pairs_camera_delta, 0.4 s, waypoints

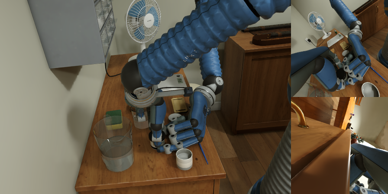R 55 155 849, -91 41 1, 20 48 -86, 24, tips 26 41 198, 27 110 200, 11 72 101, -19 69 90. L 39 120 826, 11 87 49, -1 49 -87, 57, tips 27 -33 198, 42 -116 199, 10 -116 199, -18 -66 93. Camera 578, -10 -86 -50

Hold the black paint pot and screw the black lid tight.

R: position x=+1 y=+1 z=+0 rotation rx=-0.1 ry=+0.0 rz=-0.1 grip=-15 thumb thumb_x=+3 thumb_y=+25 thumb_z=-6 index index_x=+4 index_y=-24 index_z=-6 middle middle_x=+0 middle_y=+0 middle_z=+0 ring ring_x=+0 ring_y=+0 ring_z=+0 | L: position x=+1 y=-2 z=-3 rotation rx=-2.6 ry=-29.6 rz=-16.5 grip=+1 thumb thumb_x=+0 thumb_y=+0 thumb_z=+0 index index_x=+0 index_y=-1 index_z=+0 middle middle_x=+0 middle_y=+0 middle_z=+0 ring ring_x=+0 ring_y=+2 ring_z=+5
